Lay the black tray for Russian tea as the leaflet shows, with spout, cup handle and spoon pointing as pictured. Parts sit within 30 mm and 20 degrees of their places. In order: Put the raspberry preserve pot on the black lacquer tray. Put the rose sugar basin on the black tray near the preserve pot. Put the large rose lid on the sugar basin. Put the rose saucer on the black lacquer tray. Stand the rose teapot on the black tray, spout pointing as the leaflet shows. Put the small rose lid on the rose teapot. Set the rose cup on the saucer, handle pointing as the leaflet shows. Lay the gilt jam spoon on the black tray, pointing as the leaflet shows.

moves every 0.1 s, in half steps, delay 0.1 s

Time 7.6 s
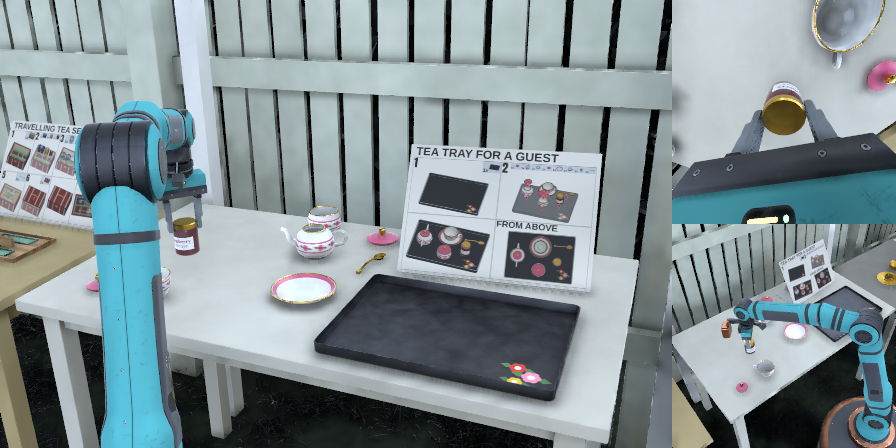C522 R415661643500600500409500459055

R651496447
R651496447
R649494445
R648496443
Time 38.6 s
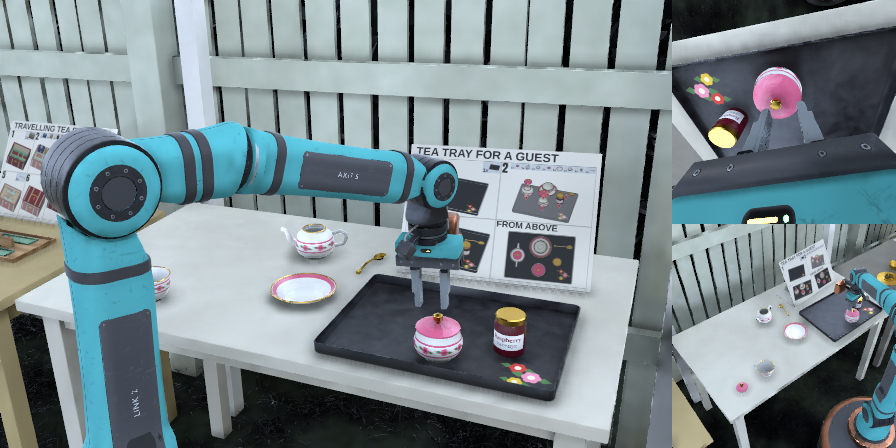C522 R540662545507600501406506534035

R387474584502482466500
R385486584502482466500
R383490585502482466500
R383494585500482466497
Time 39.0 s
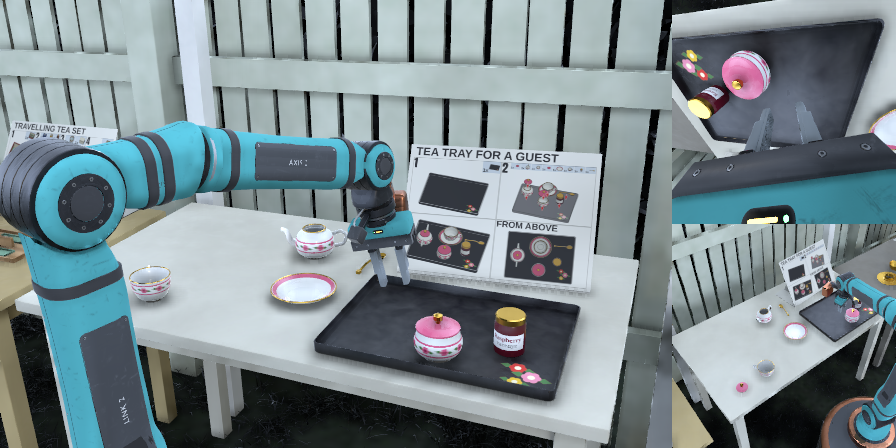C522 R522657559527596503406525524032

R384494587500482466500
R384496587499482467500
R384494587499484467500
R381494585498484465497
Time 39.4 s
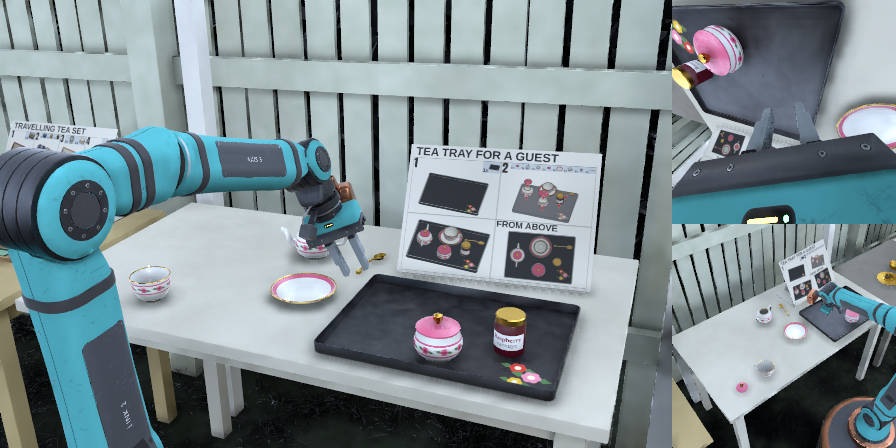C522 R504656572543590505410542515029

R381494585498484465500
R381496585496484466500
R382498587496484466500
R384504587494486466500
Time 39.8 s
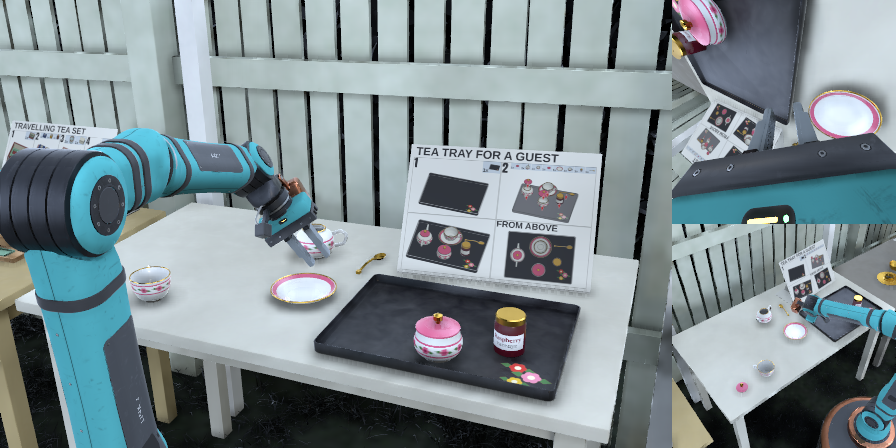C522 R487656585558581508419558507026

R385516584494486464500
R390532581494486464497
R404558570492486465500
R419578557492488467500
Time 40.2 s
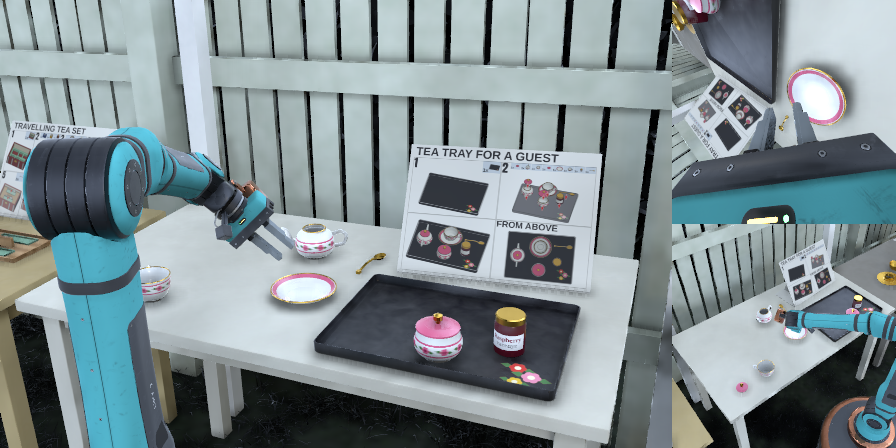C522 R471658597570571510429571500023

R445584539493490471500
R469576522495492476500
R486552508
hold
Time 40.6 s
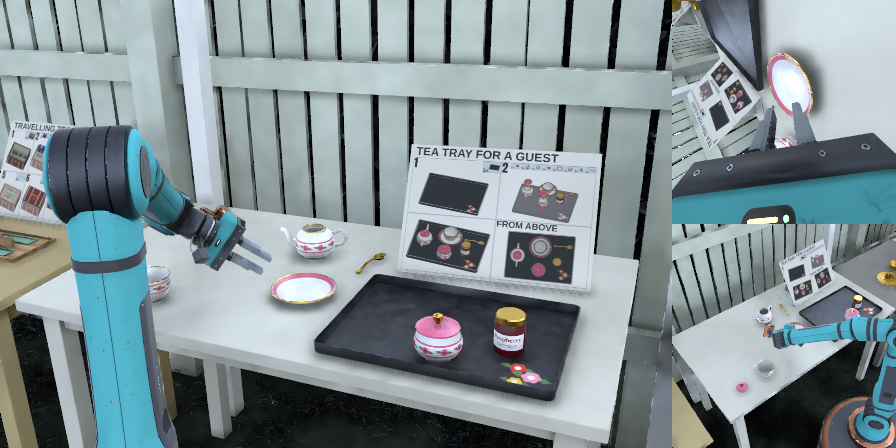C522 R461671605581557511443582493023

hold
R499502498
hold
hold
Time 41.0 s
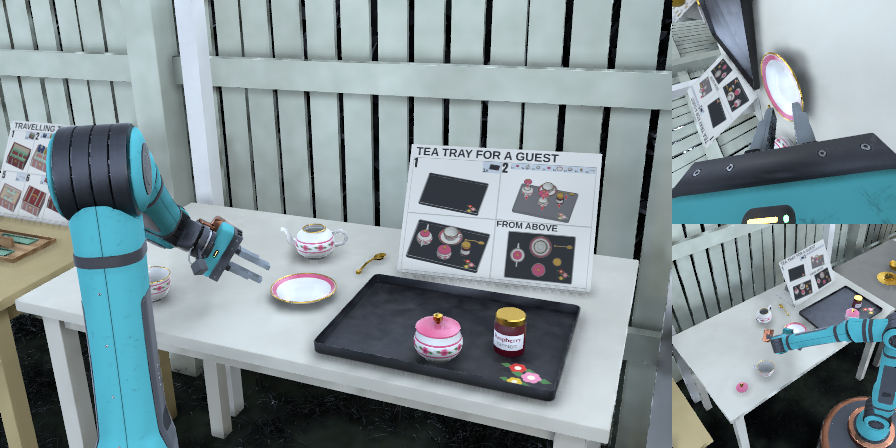C522 R460673605582556512444583492023

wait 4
R501496496
hold
hold
R503516497
R506534498
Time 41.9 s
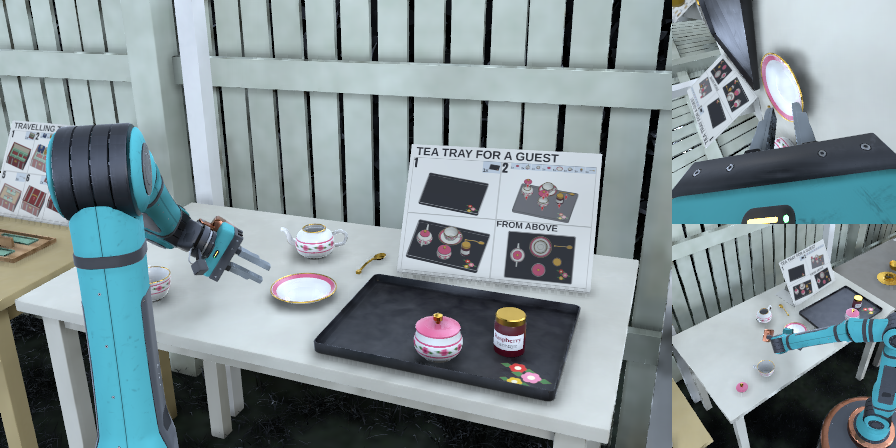C522 R461673605582556512444583492023

R510546499
R515546500
R520536498
R525526499
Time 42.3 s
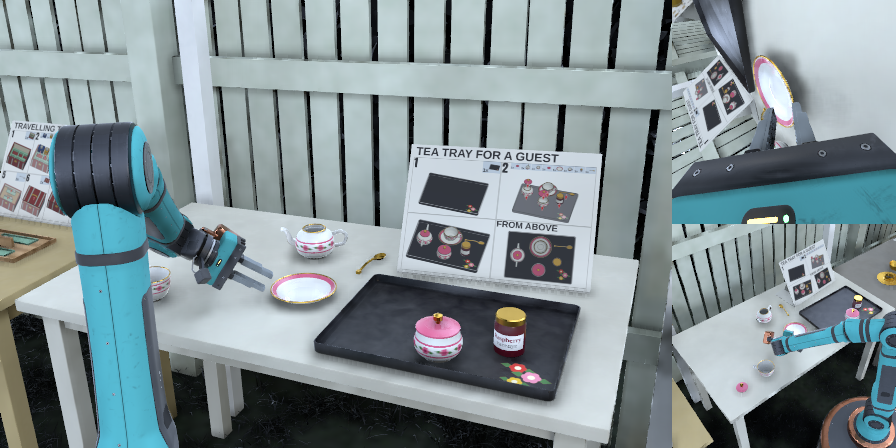C522 R462680605582556512444583492023

R527516500
R530510502
hold
hold
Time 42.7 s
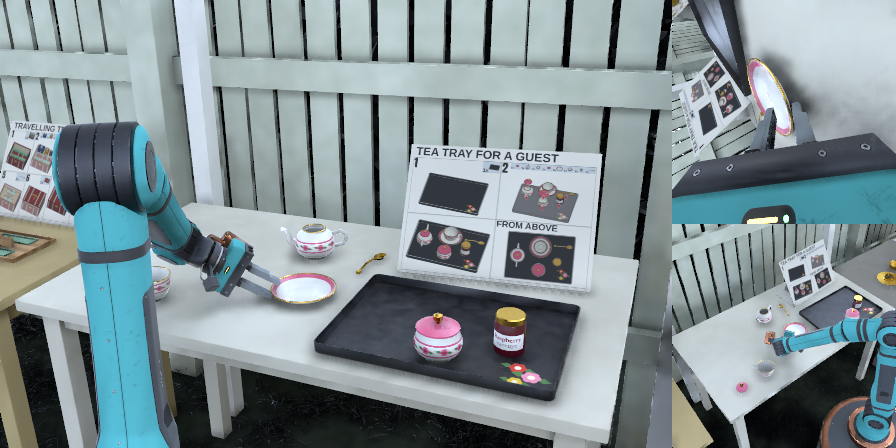C522 R466683606582556512444583492023

R504498499499500498500
R501496498499500498477
hold
hold
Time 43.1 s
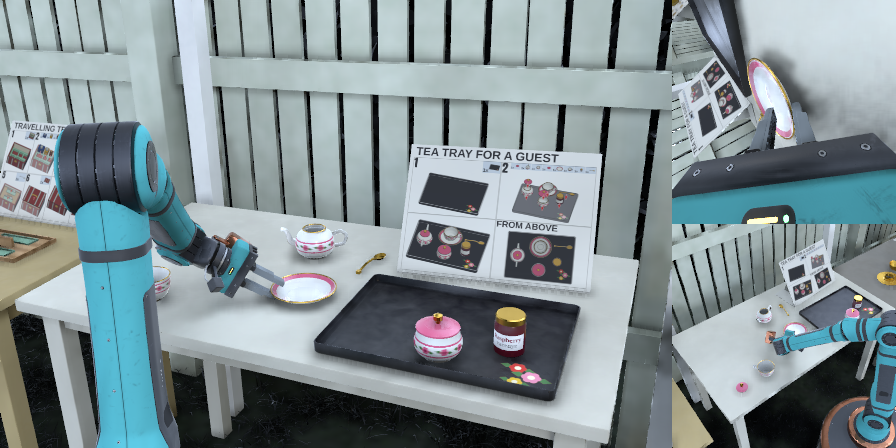C522 R468683606582556512445583492005

hold
hold
hold
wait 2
R505474496
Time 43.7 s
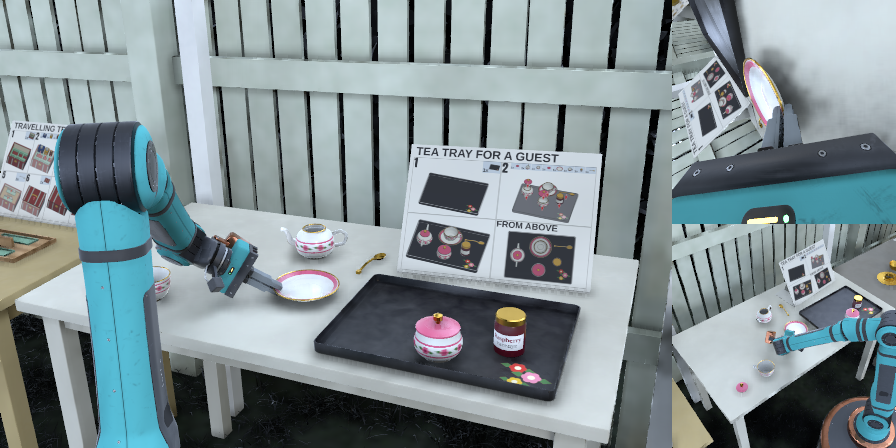C522 R468683606582556512445583492003

R516450491
R548432479
R581430465
R612444454
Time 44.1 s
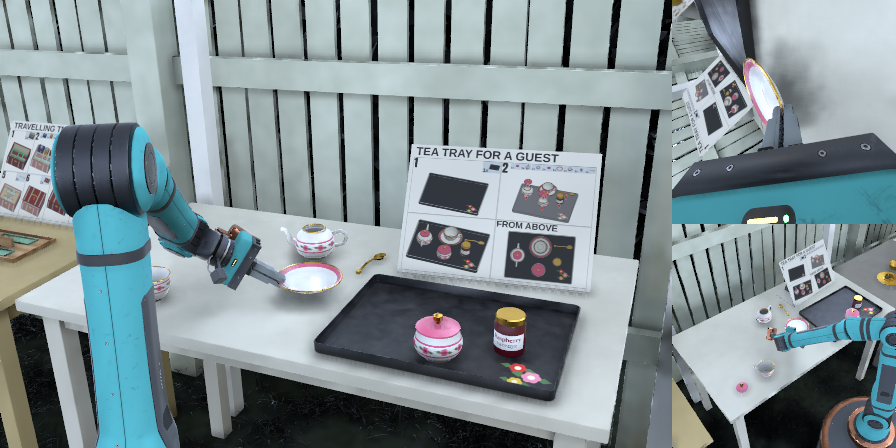C522 R473676604582556512444583492003

R628460447
R636474445
R639486442
R639492442
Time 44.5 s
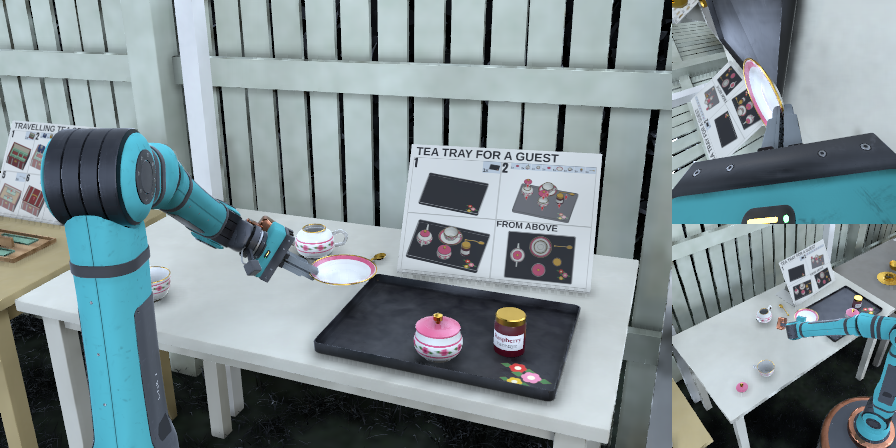C522 R493671596582556512444583492003

R639496442
R641496441
R641496441
R641500441
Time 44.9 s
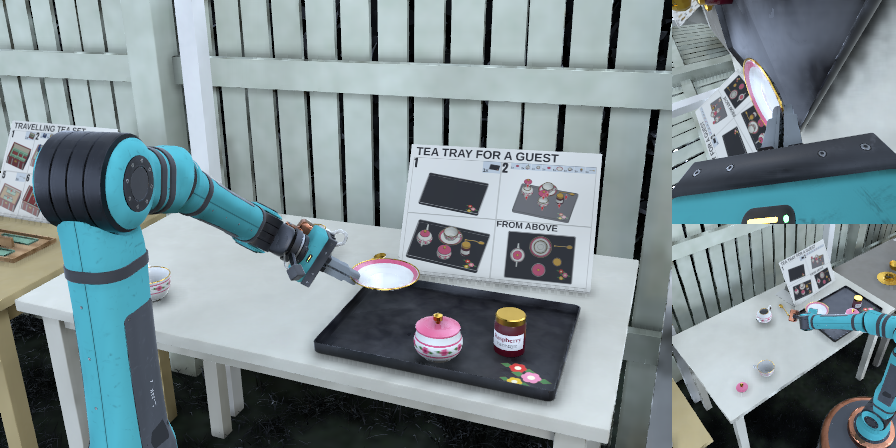C522 R512671589582556512444583492003

R641506441
R639518442
R633530444
R609548453
